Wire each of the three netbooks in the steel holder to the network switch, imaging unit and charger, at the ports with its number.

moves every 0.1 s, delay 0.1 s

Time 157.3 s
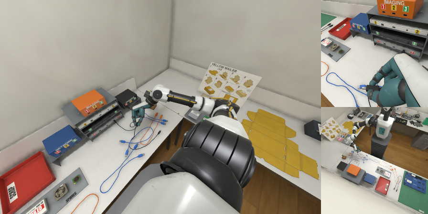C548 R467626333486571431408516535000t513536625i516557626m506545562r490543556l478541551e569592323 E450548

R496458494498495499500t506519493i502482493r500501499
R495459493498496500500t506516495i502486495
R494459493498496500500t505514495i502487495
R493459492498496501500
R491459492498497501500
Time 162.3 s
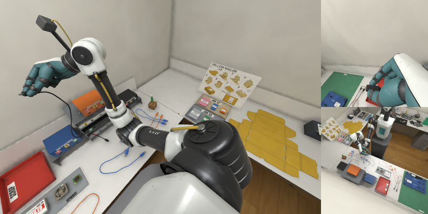C548 R401554313454542422415503553000t513537624i517557626m506545562r490544556l478542551e470601304 E450548

R517534523501515496500t505514496i502485495
R521531524501515496500t503512497i502488496
R523528524502515496500t503512496
R525527524502515496500
R525526524502514495500
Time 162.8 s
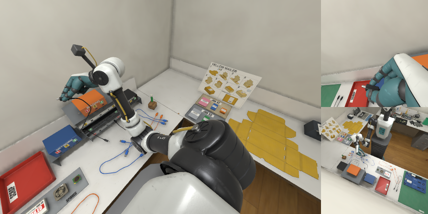C548 R409571327438547438432507573000t515536625i516558626m506545562r490544556l478542551e482613301 E450548

R525526525502515495500
R523525525502515496500
R522526524502515496500
R521526524502515496500
R520526524502516496500
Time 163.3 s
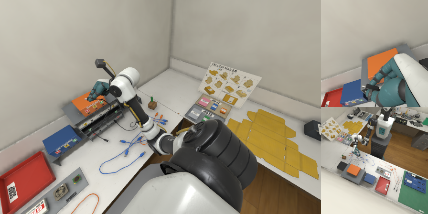C548 R421586341427554457454509589000t515536625i516558626m506545562r490544556l478542551e499622302 E450548

R520527525502516495500
R521528525502516495500t501514496i502486495
R522527525502516495500t502516495i503484494
R523527524501515495500t501512496i502487496
R523528524501515495500t501514495i502486495
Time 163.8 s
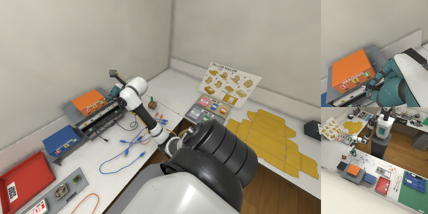C548 R433602357423561482484509598000t515536625i516557626m506545562r490544556l478542551e514627299 E450548

R523528524501515495500t502512496i502487495
R523529523501516495500
R523529523501515496500i502488496
R522530523501515496500t502514496i502487496
R522530523501515495500t501513496i502488496
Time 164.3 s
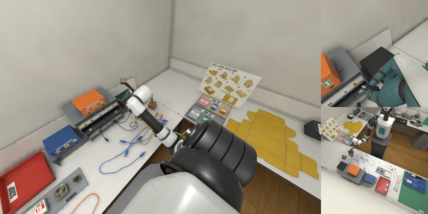C548 R444616369426567500508508599001t515535625i516557626m506545562r490544556l478542551e523629297 E450548

R520531522501515495500t501514496i502486495
R519531522501514496500t501512496i502487495
R517532522501514496500t502515495i502485494
R516533523501514496500t502513496i502488496
R513534524501515496500t502514495i502487495
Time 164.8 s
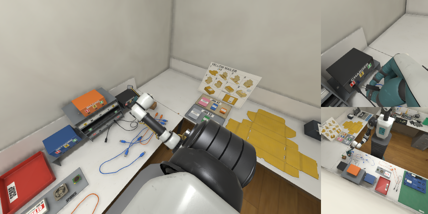C548 R455635383434573521535505593000t514535625i516557626m506545562r490544556l478542551e528630294 E450548

R510534526501515496500t502513496i502488496
R504533527501515496500t502515495i502485495
R499532528500515496500t503517494i503483493
R493531529500515496500t503519493i504481492
R489528530500515496500t503522492i504479491
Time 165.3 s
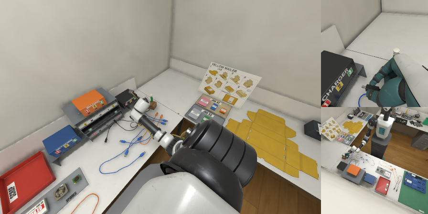C548 R458651397446576535556502583000t514536625i516557626m506545562r490544556l478542551e521629296 E450548

R487521526500512497500t503524491i503477490
R487514520500510498500t505525490i502476489
R490508514500507499500
R493504509500504499500t505521492i503480491
R498501504500502499500t504514496i502486495
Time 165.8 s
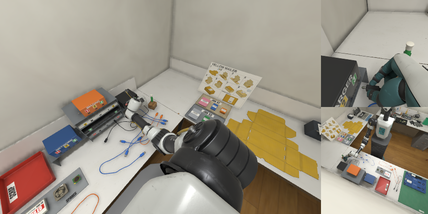C548 R453661408456578544570500571000t513536625i516557626m506545562r490544556l478542551e504623303 E450548

R500499500t504512497i501488496
Rt504512496
Rt504513496
hold
hold
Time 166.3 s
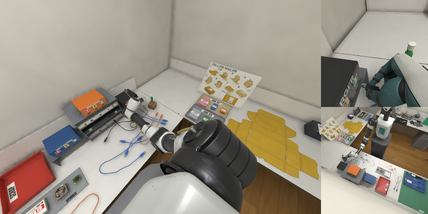C548 R453661409457579544571500570000t516536625i516558626m506545562r490544556l478542551e502622304 E450548

R500497498
R501497497t501512496
hold
hold
hold
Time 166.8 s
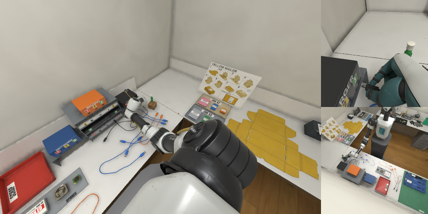C548 R453661409457579544571500570000t515536625i516558626m506545562r490544556l478542551e502622304 E450548

hold
R499497501499498499500
R498497502497496497500
R498496503496495496500
R498497502496495496500
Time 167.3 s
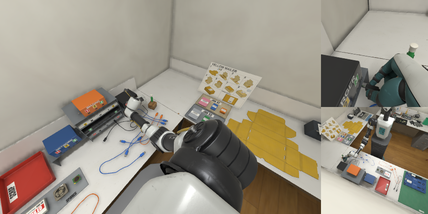C548 R452661410457581540568500573000t515536625i516558626m506545562r490544556l478542551e502621305 E450548

R498497502497497497500
R497498502
R496497502
R496498501
R496498500t500512496
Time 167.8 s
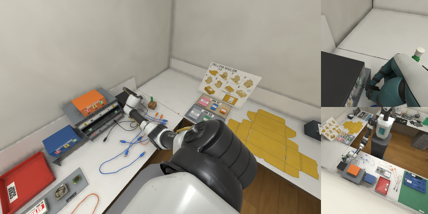C548 R451661411459584536566500575001t515536625i516558626m506545562r490544556l478542551e500619308 E450548

R497498500501501500500
hold
R499497499500501500500t501513496i502485495
Rt502515495i503483493
R499498499t502517494i503481492
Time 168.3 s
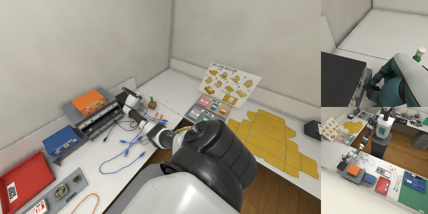C548 R450661412459584537567500574000t514536625i516558626m506545562r490544556l478542551e498618308 E450548

Rt502520493i504479491
Rt502522492i504477490
Rt503524491i505475489
hold
hold
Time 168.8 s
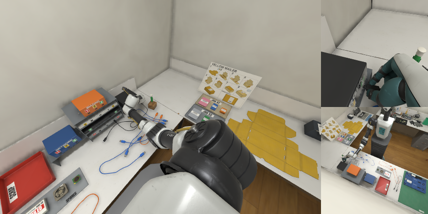C548 R450661412459584537567500574000t514537625i516557626m506545562r490544556l478542551e498618308 E450548

Rt503520493i504478491
Rt503522491i504476489
Rt504523491i505475489
R499498498501503501500t505534483i506464480m500500501r500499501
R497498497502509502500t507543475i508456470
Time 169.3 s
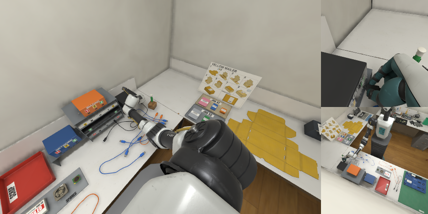C548 R450661412459584537567500574000t514537624i516557626m506545562r490544556l478542551e498618308 E450548

R496499497503514502500t506537480i508462477r499500500
R494499497503516503500t507536481
R493499498504515503500t508539478i509458473
R493498499504514503500t509542475i510455469
R492498500504511503500t510542475
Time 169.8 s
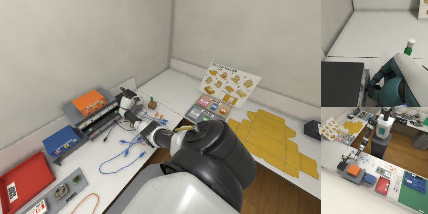C548 R449661412467580550583500556000t512539624i516558626m506545563r489543556l478541551e491615309 E450548

R492498501504509503500t511540476i511454468
R492499501504507502500t512537478i511451467
R492498501503505502500t513535479i512450465
R493498501503503502500
hold
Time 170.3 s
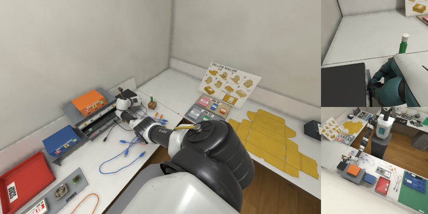C548 R446661412472576559590500544000t510544622i516562626m506545563r489543556l478541551e484609311 E450548

Rt514532481
hold
hold
R498497501498494499500t514527485i510454474
R500497502497488498500t514524488i509457477
R501497502496484497500t513521490i508459480
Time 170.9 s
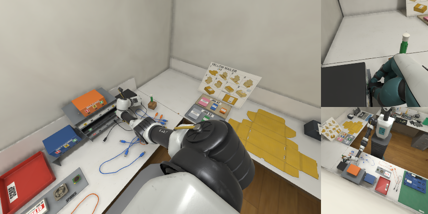C548 R447661412469577556587500549000t511544622i515563626m506545563r489543556l478541551e486611310 E450548

R502496503496483497500t513520491i508461482
R502496503496483497500t512521491i508463483
R501496502497485498500t511523490i507466484
R501497499498490499500i507468484
R502497497i506469485
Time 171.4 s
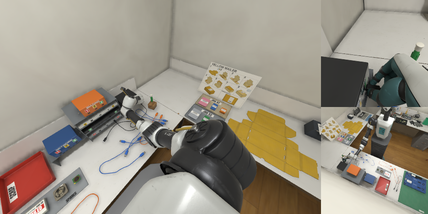C548 R448661412460582541572500569000t514538625i516558626m506545563r489543556l478541551e494616309 E450548

R502497497i506470485
hold
hold
R500497499t505520492i504477490
R499497500t501507498i501492497
Rt500499500i500501500
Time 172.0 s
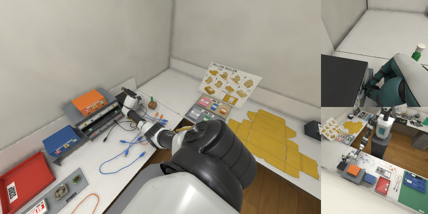C548 R449661412460582541571500570000t516537625i516558626m506545563r489543556l478541551e496617308 E450548

R499496499t501497500i500503500
R501494497t502496500i500505500
R503491495t501490499i499510499m500498503r500498503l501498502
R507487492t499492499i499507499m500497505r500499503l501498506
R509481490t499496500i499502500m500499507r500498506l500500504
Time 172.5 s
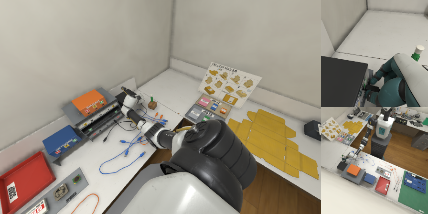C548 R449659412460582541572500570008t516531625i516564626m506544564r490543557l478541552e496617308 E450548

R507480488499496499500t499498500i499500500r500499503l500500503
R503481488497491499500i500499500m500500504r500500502l500500502
R499487489496486500500m500500502r500500502
R497493490495483500500m500500502l501500502
R495498490495482500500m500501502r500500502
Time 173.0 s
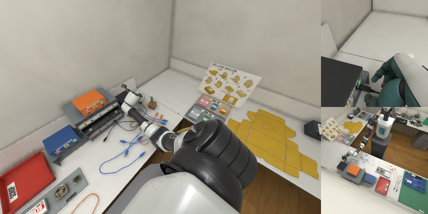C548 R451652407456583534564502577014t515526624i515568625m506542571r490541562l478540557e503622305 E450548

R495499489495482500500r500500502
R495498488495482500500m500501502l500500501
R496497486494482499500
R496497485494481499500r500499501l500499501
R496497484494481500500
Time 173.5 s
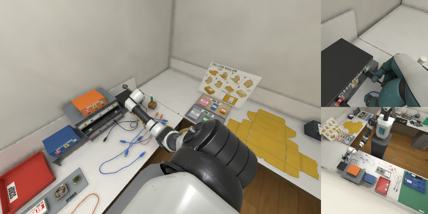C548 R448652399450586508533511594015t515526624i515568625m507543574r490541565l478540559e511623307 E450548

R497496484495481500500
R497497484495482500500l501500500
R497498484496482500500
R496498484496481500500
R497498484496481500500
